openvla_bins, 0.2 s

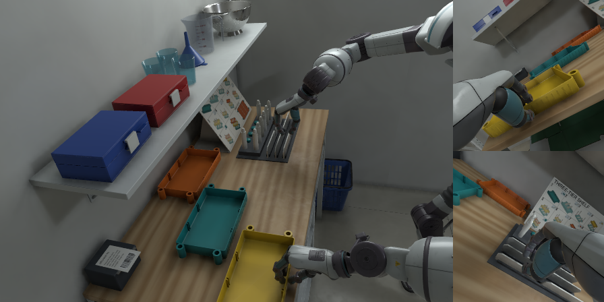R 259 -89 1479, 11 82 56, -95 -8 31, 14, tips 21 41 153, 33 75 155, 9 75 154. L 175 354 972, -31 72 62, 91 42 -3, 4, tips 21 -46 153, 34 -70 155, 9 -70 155. Base. Camera 883, -12 -82 -55

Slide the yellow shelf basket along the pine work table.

128 128 128 128 128 128 30 128 128 128 128 128 128 128 128 128 127 121 123 128 128 128 38 128 135 128 128 122 128 128 122 127 128 128 128
